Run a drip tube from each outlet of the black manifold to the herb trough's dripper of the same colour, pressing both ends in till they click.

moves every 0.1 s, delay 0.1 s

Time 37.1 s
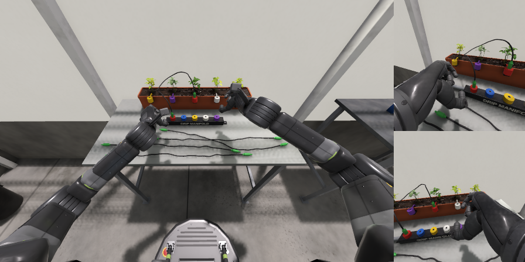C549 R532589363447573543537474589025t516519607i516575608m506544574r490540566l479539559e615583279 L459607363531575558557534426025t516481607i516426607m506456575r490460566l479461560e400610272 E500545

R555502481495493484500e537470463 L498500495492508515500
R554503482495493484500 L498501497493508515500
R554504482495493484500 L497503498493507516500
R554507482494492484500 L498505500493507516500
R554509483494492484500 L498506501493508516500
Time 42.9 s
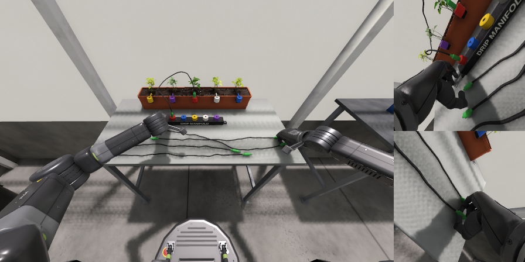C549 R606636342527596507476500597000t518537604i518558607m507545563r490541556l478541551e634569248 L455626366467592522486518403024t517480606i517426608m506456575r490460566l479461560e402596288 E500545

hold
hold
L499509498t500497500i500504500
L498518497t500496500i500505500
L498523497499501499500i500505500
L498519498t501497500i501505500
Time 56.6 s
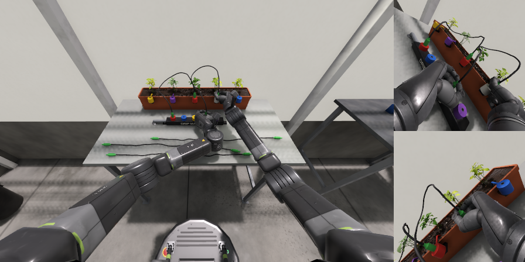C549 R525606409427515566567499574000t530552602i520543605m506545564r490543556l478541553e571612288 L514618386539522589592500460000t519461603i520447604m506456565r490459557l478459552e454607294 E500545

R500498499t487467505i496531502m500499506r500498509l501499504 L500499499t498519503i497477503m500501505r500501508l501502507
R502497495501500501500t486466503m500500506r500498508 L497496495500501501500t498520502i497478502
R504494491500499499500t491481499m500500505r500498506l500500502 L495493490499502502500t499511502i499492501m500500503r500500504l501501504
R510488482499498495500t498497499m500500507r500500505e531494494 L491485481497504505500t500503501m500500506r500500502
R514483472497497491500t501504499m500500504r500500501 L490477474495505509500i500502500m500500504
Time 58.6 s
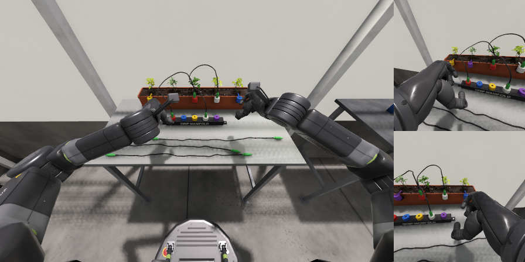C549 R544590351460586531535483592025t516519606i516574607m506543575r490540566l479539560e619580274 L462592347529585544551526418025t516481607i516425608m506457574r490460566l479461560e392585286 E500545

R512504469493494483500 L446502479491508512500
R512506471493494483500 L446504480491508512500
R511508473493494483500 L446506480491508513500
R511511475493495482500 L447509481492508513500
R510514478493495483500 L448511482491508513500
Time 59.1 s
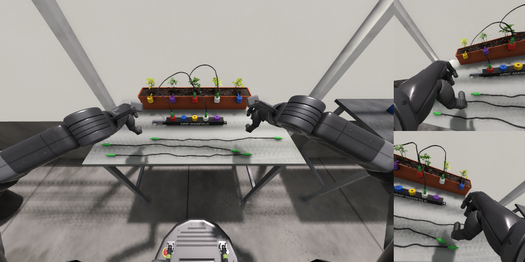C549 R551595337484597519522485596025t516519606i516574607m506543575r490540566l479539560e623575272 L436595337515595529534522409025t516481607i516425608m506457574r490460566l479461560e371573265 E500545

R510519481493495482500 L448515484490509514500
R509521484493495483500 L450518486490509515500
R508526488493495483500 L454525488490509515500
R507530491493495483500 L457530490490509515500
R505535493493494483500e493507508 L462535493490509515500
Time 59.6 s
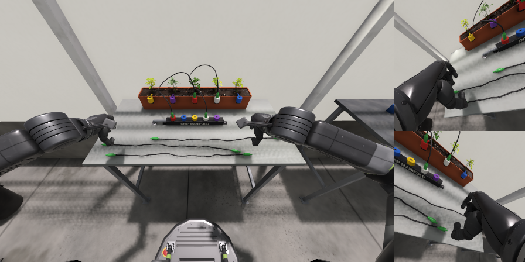C549 R555606331508599508511491599025t516519606i516574607m506543575r490540566l479539560e621576274 L415605331496599513517514402025t516481607i516425608m506457574r490460566l479461560e363562245 E500545

R505537495494495483500e491507509 L466539495490509516500
R504538496494495484500e490511508 L473540496491509515500
R503536497495496486500e490513507 L481538496492508512500
R502531498496497490500 L489532497494506509500
R501524499497498493500 L495525499496504507500
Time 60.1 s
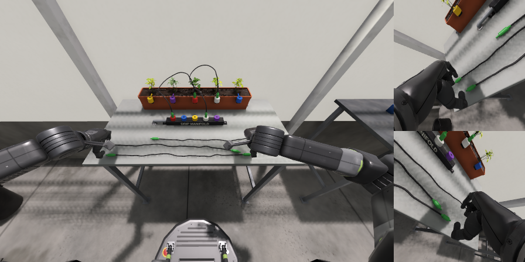C549 R558624329532595500502499600025t516519606i516574607m506543575r490540566l479539560e617581278 L402624328475597501501501400025t516481607i516425608m506457574r490460566l479461560e363563243 E500545

R500514500 L499514500498502504500
R500506499499499498500
hold
R501499499
hold
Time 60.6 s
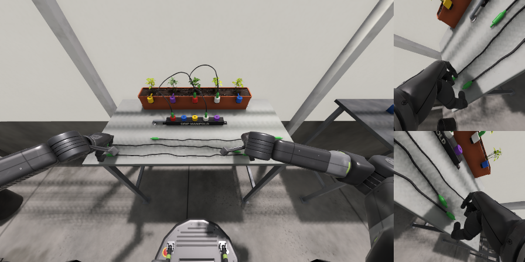C549 R558626328535594499501501600025t516519606i516574607m506543575r490540566l479539560e616582278 L401627328473596500500500400025t516481607i516425608m506457574r490460566l479461560e364565245 E500545

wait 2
R502500500 L502499500
L502499501
R502500500
R501500500
hold
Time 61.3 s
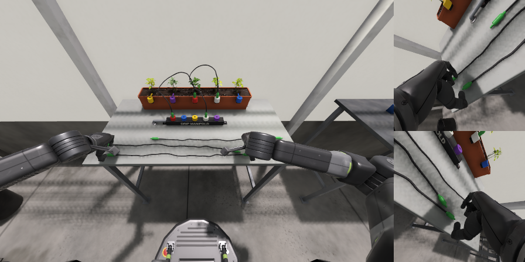C549 R558627328535594499501501600025t516519606i516574607m506543575r490540566l479539560e616582278 L402627329473596500500500400025t516481607i516425608m506457574r490460566l479461560e364566245 E500545

hold
R501508500t501504500i501496500 L501508499t501496500i501504500
R501517500501499501500 L501516499500501500500i501505500
R500522500i500495500 L501521499i501505500
R500519500t500502500i500495500 L500518500500501501500i500505500
R500515500t500502500i500495500 L500515499t500498499i500505500
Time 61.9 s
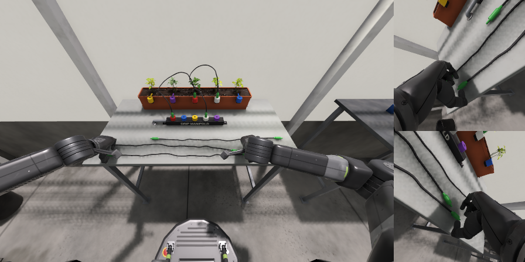C549 R558633329534594500500500600018t517523606i517569607m506543575r490540566l479539560e616585276 L402634329472596500499500400018t517477607i517432608m506457574r490460566l479461560e364568246 E500545

R501512500t500503500i500495500 L501510499t500497499i500505500
R501506500t500503500i500495500 L500505500t500496500i500505500
Rt500503500i500495500 Lt501496500i501505500
Rt501503500 Lt501497500i501505500
Rt501504500i501496501 L501500499t500497500i500505500
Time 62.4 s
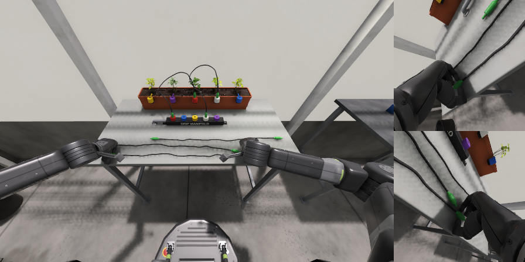C549 R558636329534594501500499600009t517528606i518562607m507543575r490540566l479539560e616586276 L402637329472596500499500400009t518472606i518439607m506457574r490460566l479461560e365569246 E500545

Rt500504500i500496501 Lt500497500i500504500
Rt500504500i500496501 Lt500496500i500504500
Rt500504500i500495501 Lt500496500i500504501
Rt500499500i500499500 Lt501494497i501505497m500500499r500500499l500500499
Rt502512493i503488493m500500498r500500498l500500499 Lt502481489i504517488m500500497r500500497l500500498
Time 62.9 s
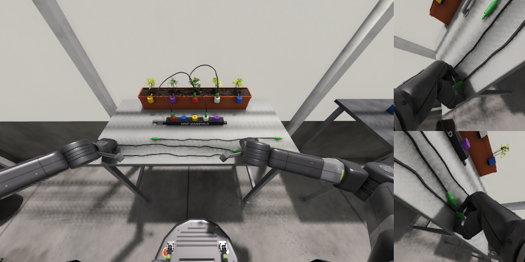C549 R558636329534594501500499600004t517532607i518558608m507543575r490540566l479539560e616586276 L402636329472596500499500400003t518468607i518443608m506457574r490460566l479461560e365569246 E500545

Rt503525484i505478483m500500497r500500497l500500497 Lt504471479i506525478m500500497l500500497
Rt505532476i505473476m500500497r500500497 Li507525478m500500497r500500497
Rt506530478i502473476m500500497r500500497l501500497 Lt505471479i507527475m500500497r500500497l501499497
Ri506471475m500500497r500500497 Lt505472480m500500497r500500497
Rt508528480m500500497r500500497l501501498 Lm500500497r500500497l501499498
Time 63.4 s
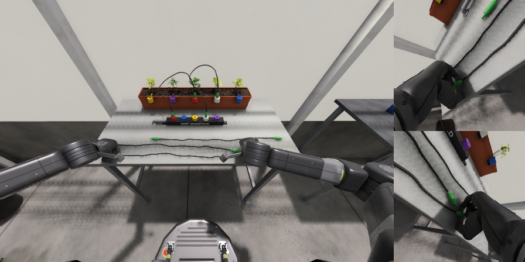C549 R558636329534594501500499600000t515537603i519558607m507543570r490540562l479540556e616586276 L402637328472596500499500400000t518464604i519442607m507457569r490460561l479460555e365569246 E500545

Ri507470474m500500497r500500497l500500498 Lt504473481m500500497r500500497l500500498
hold
R501495500501500501500m500500497r500501497l500500498 L500493501501499498500t504474481i507529475m500500497r500499498l500500498
R502485500502502504500 L500483501502498496500
R501469502504504507500t508525482i508470475m500500497l500501498 L502469503503497493500t504475483i507528476m500499497r499499498l500499498
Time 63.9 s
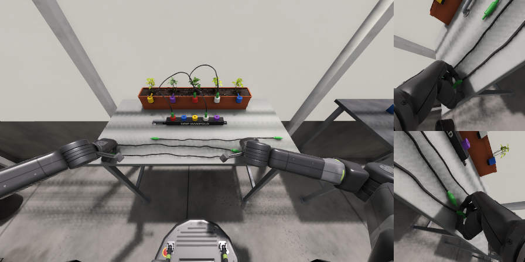C549 R558635329532595502501498600000t515538604i519559607m507543566r490540558l479540553e617585275 L402634328474597501500501400000t518463604i519442607m507456565r491459558l479460553e364568245 E500545

R501456503506506510500t507522486i506472479m500500497r500501498l500501498e509482498 L505457503505496490500t504479486i506525480r499499498l500499498
R499447506508507512500t506518490i505475483r500501497 L508447506506495487500t503483490i505523484m500499497r500499497
R499443508508508514500t506515492i505478486m500501497l500501498 L510443508507494486500t502486493i504519487l500499498
R498442510508508514500t505511495i504482489r499501499 L513444510506494486500t501490495i503516490m500499498r500499499
R498441512509508514500t504513494m500502499r499502500 L515444512506494485500m500499500r499498500l500499500
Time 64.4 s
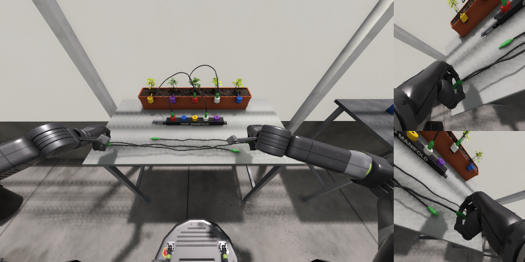C549 R557611332514598510514488598001t518535606i518557608m507544561r490542555l478542550e620578275 L406611332493599509510509401001t518465605i519442607m507455561r490458555l478458550e363560241 E500545

R497442514509508514500e502484506 L517444513507494485500
R496443515509508515500e499483508 L518445515507494485500
R495445518509508515500e496485511 L520447517507494486500
R494446521510509516500e494488513 L521449520507494485500m500501501e504503522
R494452525510509516500t502515492i504484489m500499501l500500501 L522453524507494484500
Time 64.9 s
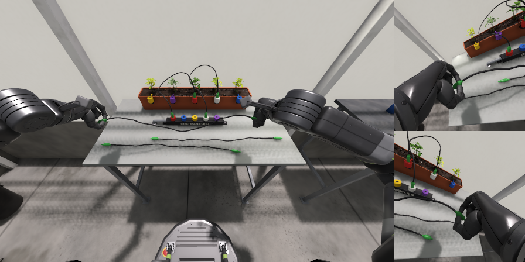C549 R554584341493597525531478593002t519534606i518557608m507546561r490543555l478542550e620570279 L416586340516597520522516404001t518465605i519443607m507455561r490457555l478458550e364560247 E500545

R494457529510509516500 L523456529507493484500
R493463534510509516500 L525461534508493484500
R493468538510509516500 L526467538508493484500
R492475542510509516500 L526473542508493484500
R492482545510509515500t502518490i505481486 L527479544507493484500
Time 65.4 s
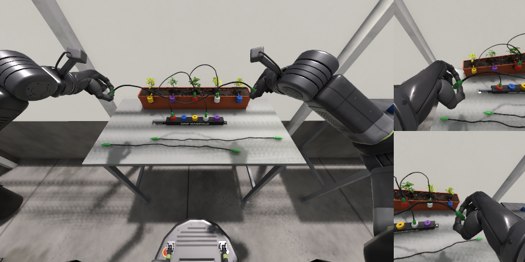C549 R550566358473587542550475583001t519534606i518557608m507545562r490543555l478542550e613569287 L428568357538586534538519409001t518465605i519443607m507455562r490457555l478458550e370565265 E500545

R491488546511509515500t502521487i505478483e481508515 L527484547508494485500t502485492i503518487r500500501
R490494546511509516500t503524485i506476480e480510514 L528490549508494485500t503482490i504521484
R489501541511509516500t503527482i507474477e480514512 L528495549508493485500t504479487i505523481
R488508535510509516500t504530478i508472473e480520510 L529499547508493484500t504476484i506525478
R486515526511509516500t504531477i508471472e481524506 L529503545509493483500t504473482i507527475
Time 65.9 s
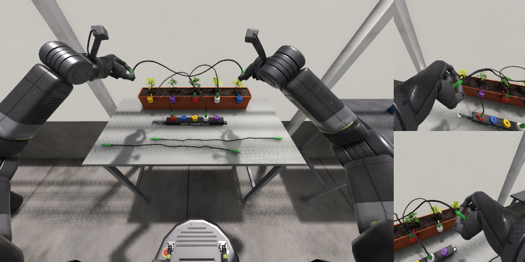C549 R544564379461570560568478570000t519535606i518557608m507545562r490543555l478542550e603575293 L442563380553570548552518416001t518465605i519443607m507455562r490457556l478458550e383572283 E500545

R484522518511509516500 L530507541509493483500t504472481i507528474
R482531509511509516500t504529478i509470471 L530513536509492483500
R481539501510509516500t503527480i508470473 L530518530509492483500i508528473
R480547494510509516500t502523484i507472477m500501499r500501499l500501499e482543488 L529525524509492482500
R480552490510509515500t502519488i506475481m500501498r500501498e481544485 L528531519509492482500e533538505
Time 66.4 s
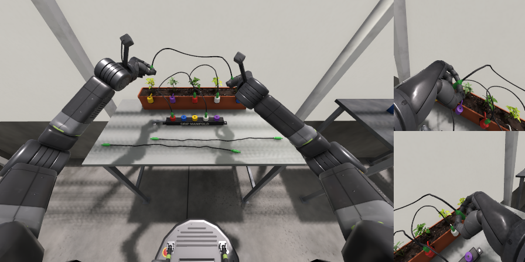C549 R535579384455547576582487556000t519537605i518558608m507545562r490543555l478542550e595592291 L456569398563545563566512426000t518464604i519442607m507455562r490457556l478458550e399585292 E500545

R482555491509508514500t501515491i505478484l500501499e481542482 L525540514508492483500e533542499
R484557492508508513500t500511494i504482488e480540480 L522547512508493484500t504475484i507528475r500500499e537545493
R489554495507507511500t501512494m500500501r500500501l501499501e482534481 L518550509507494486500e536544489
R492548497506505509500e485526483 L512546506506495489500t504478487i507526478e531537488
R496539498505503506500e486523485 L507539503504497492500
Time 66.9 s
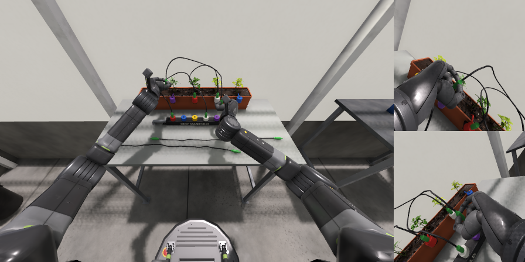C549 R528605382458528586589498545002t518534606i519557607m507546561r490544555l478542550e586609283 L466590404564522574575502434000t518464604i519442607m507455562r490457555l478458550e415604289 E500545

R497528499503502504500e485520485 L503528501503498495500t503477485i506525483
R499517499e488516488 L501517500t502480488i505522486m500499499r500499499
R500507499e493508494 Lt502484492i504518490
Re498502499 L500501499500499500500t502485492
Lm500500501
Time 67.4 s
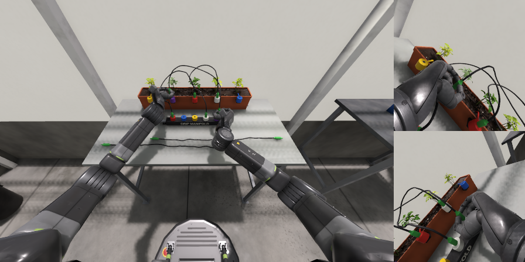C549 R528613382458524588590500543002t519534606i519557607m507546561r490544555l478542550e582616278 L467598405564517575576500435001t518465605i518443608m507454561r490456555l478458550e419609286 E500545

Lr500501500
hold
hold
R500498499 L499498499
hold
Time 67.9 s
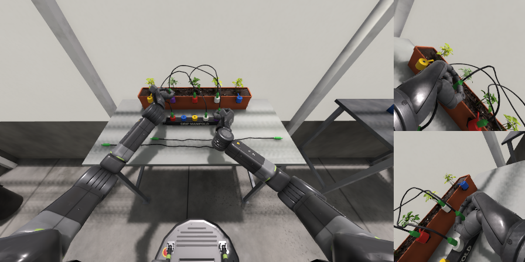C549 R528613382458524587590500543002t519534606i519557607m507546561r490544555l478542550e582615278 L467598405563517576577500436001t518465605i518443608m507454562r490457555l478458550e419609286 E500545

hold
R500498499 L500498498
hold
hold
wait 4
R499503502501501501500 L502501502
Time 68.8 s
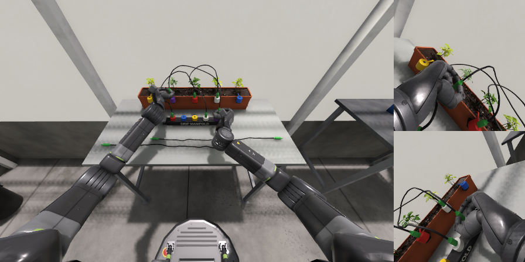C549 R528613382458524588590500543002t519534606i519557607m507546561r490544555l478542550e582615278 L466598405563517576577500436001t518465605i518443608m507454562r490457555l478458550e419609286 E500545

R498506505 L504503504500500499500
R498510505 L504506505
R499509503e493505497 L502507502
R499509500e493507494 L501507500
R499507499e493508494 L501507499
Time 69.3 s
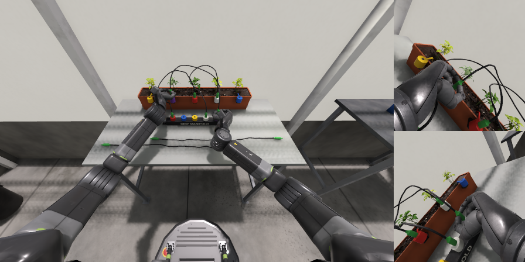C549 R527617384459523588591500542002t519534606i519557607m507546561r490544555l478542550e579617277 L468601406564516575577500436001t518465605i518443608m507454562r490457555l478458550e421610286 E500545

R500506498t500514493m500499501e495506495 L500507499
R500507498 L500508499
R499507498 L501507499
R498509498t501518491i505480485e494506494 L501509499t502482490i504519488r500500501
R498510498t501521488i505478482e492508492 L501510499t502479488i505522485
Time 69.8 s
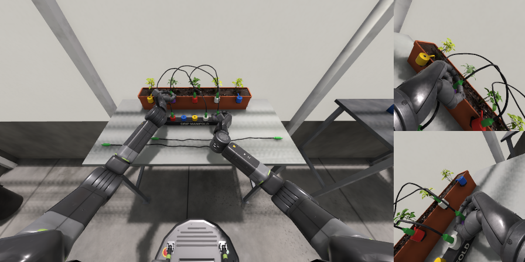C549 R527620384459523588591500542001t518534606i519557607m507545562r490544555l478542550e577620276 L468604407564516576576500436001t518465605i519443608m507454562r490457556l478458550e423612286 E500545

R498509498499500500500t502524485i506476479e491508492 L501511499t503476485i506524482
R499509498t503527482i507474475e495506494 Lt503473482i506527479
Rt503529480i507472472 Lt504471478i507529475
Rt504530479i508470470 L501508500t505469475i508531472
Rt504529479i508470470
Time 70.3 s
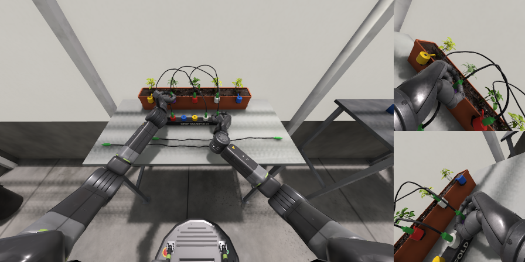C549 R526620384459523588590500543000t519537605i519559607m507545562r490544555l478542550e574621275 L468604407564516575576500435000t518463605i519442608m507454562r490457556l478458550e423612286 E500545

hold
Lt504471476
R500506499t502519488i505476482 L500506500499500500500t504472478i508532473m500501501l500501501
R500503499t500505498i501493497 L500503499t502481487i505524484m500501504r500501502l500500502
R500500499t500499500i500500501 L500501499t500496498i501508496m500501506r500502507l501503505
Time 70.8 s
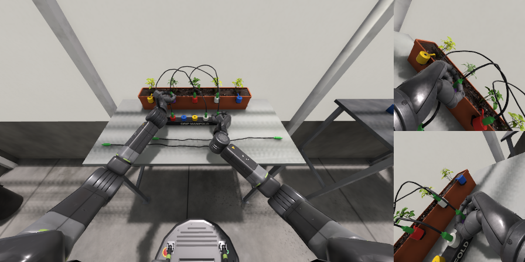C549 R526620384459523588591500542001t519536606i519559608m507545562r490544555l478542550e574621274 L468604407564516575576500435000t519463605i518441608m507455565r490458557l478458552e423612286 E500545

R500499499t500499500i500501500 L500500499t499506502i499497500m500502508r500502508l501502505
R500497500t500499500i500502500 L500498499t499507502i499495500m500501508
R500493500t500498500i500502499 L501494500t499506502m500501504r500501503l500501503
R500489501 L501489501m500500502r500500502l500501504
R500487501 L501488501t500500499m500499501l500500504
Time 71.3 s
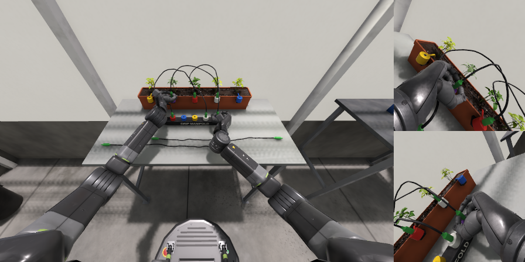C549 R526618384459524588591500542005t519533606i519562607m507545562r490544555l478542550e574621274 L468603407564516575576500435008t517470607i518436608m507457573r490460565l478461558e423611286 E500545

R500490500 L500491500t500499499i500501500r500500501l501500505
Rm500499502r500499502l500499501 L500494500
Rt499499500i499500500m500499506r500499504l501497503
Rt499498500m500500507r500498507l500499504
Rm500500506r500499504l501499506 Ll500499500
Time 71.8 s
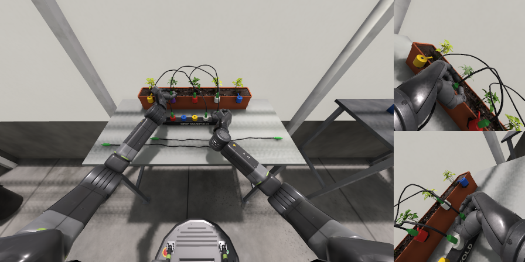C549 R526616384459524588591500542006t518532606i518562607m507544568r490542560l478540553e574621275 L468601407564516575576500436008t517469606i518437608m507456574r490460566l479461563e422610287 E500545

Ri500501501m500500506r500497504 Ll500500499
Rm500500502r500498504l500500503
Rm500500502l500500502
R501499500t499504501i500495500m500500502r500501502l500499502 Lt500495500i501505500l500500498
Rr500501501 L500499498
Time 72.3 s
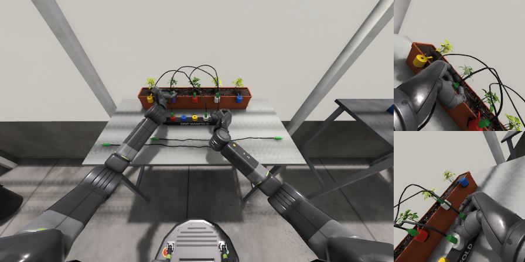C549 R526616384459524588591500542004t517533606i518561608m507543574r490540565l478539559e574621275 L468601407564516575576500435004t517467606i518440608m507456574r490460566l479461561e422610287 E500545

Ri501495500 Li501505500
R500499500t500502500i501495500 Li500505500
Ri501495500 L500499500t500499500i500505500
R500500500t500502500i500495500 L501500501t500499500i500505500
R500502500t500498499i500499499 L501502502t500502500i500501499
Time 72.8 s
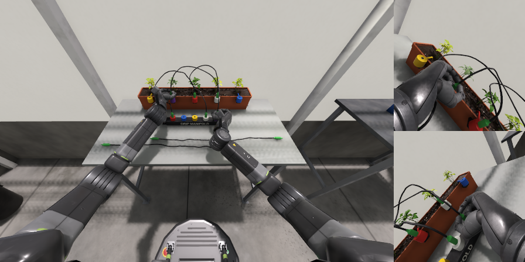C549 R526616384459523588591500542000t517536607i519555609m507544574r490540566l478539559e574621275 L468601407564516575576500435000t518464606i519445609m507456574r490460566l479461560e423610287 E500545

R500506501t501510494i502489493m500500499r500500499l501501499 L501506502t502489493i503512492m500500499r500500498l500500498
R500510501t503521486i505480485m500500497r500500497l501501498 L500510501t504476483i506523481m500500497r500500497l500500497
R500513501t505530477i507474476l501501497 L499514501t504470477i507526476r500500497l501500497
R501517500t504530476i506473474m500500497r500500497 L499518502t504469476i507527475m500500497r500500497l501499497
R501521501i507474477m500500497r500500497l500500498e501502498 L498522503i507526477m500500497r500500497
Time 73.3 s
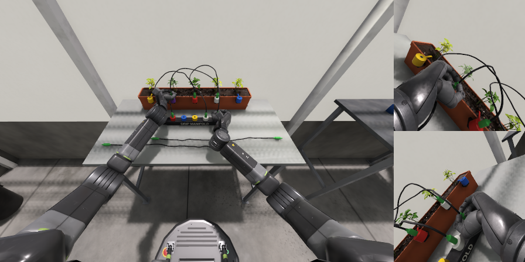C549 R526618386458522588590500543000t520539603i520551604m507544571r490540563l479540556e573621277 L469602409564515575576501435000t519461603i520449605m507456570r490460563l479461556e425611288 E500545

R502523502t503528479m500500497r500500497l500500498 L497524504t504472479m500500497r500500497l500500498
R503524503i506474479m500500497r500500497l500500498 L496525505m500500497r500500497l500500498
R503522502m500500497r500500497l500501498 L496525505i506526478m500500497l500500498
Rm500500497r500501497l500501498 L495522504m500500497r500499497l500499498
Rm500500497l500501498 Lm500500497l500499498
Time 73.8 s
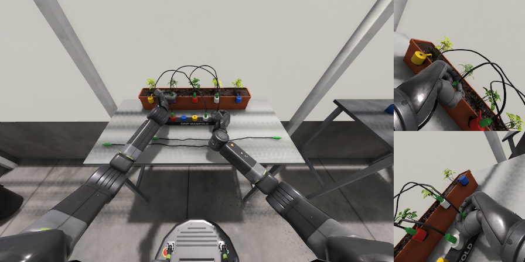C548 R525619388458522588590499543000t520540603i520552604m507544566r490541558l479541553e573621279 L469603411564515575576501435000t519460602i520448605m507456565r490460558l479460553e426611290 E500545

Rm500500497l500501498 L495521503
Rm500501498r499501499 Lm500499498r499499499l500499499e498504495
hold
Rr500501499 Lr499499499l500499499
Rr500501499 Lr500498499
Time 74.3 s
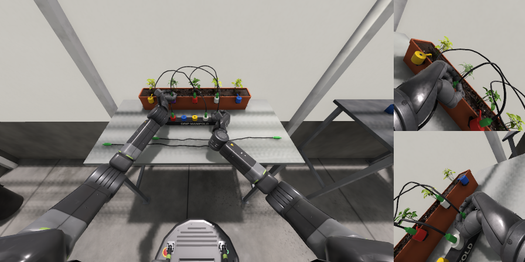C548 R525619388458522588590499543000t520540603i520552604m507545563r490542556l478542551e573621279 L469604411564515575576501435000t519460602i520449604m507455562r490458556l478458551e426610291 E500545

R503520501 L495520503t504473480i506526479r500499499
R502511500t501520488i504482488m500500502r500500501l500500501 L497511501t503480488i504518487m500501502r500500501l500501501
R501501500t498501500i499502500m500499507r500499504l500499503 L499502499t500499500i500498499m499501506r500502506l501502505
R500499500t496483503i497520503m499500508r500498508l501498507 L500499499t498517504i497480503m499502508
R501499499t497480504i497524503m499499507l500498504 L500498499t498520504i497477503m500501506r500501507l501501507
R503496494500499499500t497479503i497521502m500500506l500499502 L497495495500501501500t497520503i497479502m500500503l500501505
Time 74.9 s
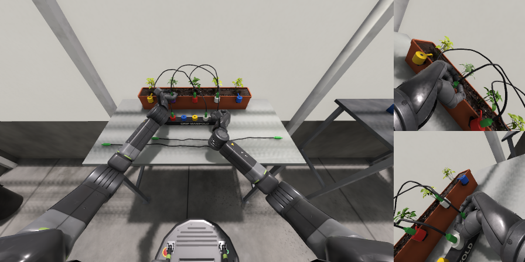C549 R525618385459525588591500542015t517526606i517568607m506544570r490540563l479539556e573621276 L469603408563517575577499436014t517474606i517432607m506457569r490459562l479460556e424610287 E500545

R506492489499498497500t499492500i499507500m500499505r500500502l500500503 L494492488500502503500t499508500i499493500m500500503r500501503l500501505
R509483480496497494500t500499500m500500504r500500502l501500502e522495496 L489486477498503507500t500501500m500499505r500500502l500500503
R510473472493495491500i500498500m500500501 L485481465496504510500i500502500m500500503l500500501
R509464469490494488500t500501500l500500501 L486475457493506514500t500499500l500500499e446478489
R507459471488493485500m500500499 L490474452492507517500e447471490
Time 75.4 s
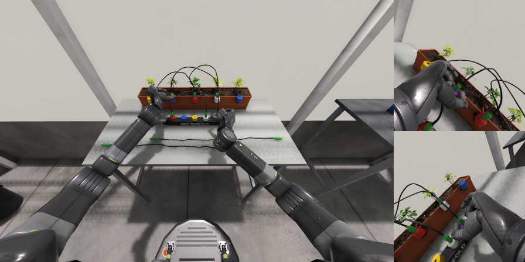C549 R529610376457536583588494548025t516519607i516575607m506543575r490540566l479539559e583618274 L464597397564529571573505432025t517481607i516425607m506457574r490460566l478461561e409607283 E500545

R505459475487492484500l500500501 L491474453491508519500
R505462478487492484500 L489479455491509519500
R505469478487492484500e514475519 L483483459491509519500
R506474477487492484500 L477487462491508519500
R507481476487492484500 L470490466491508518500
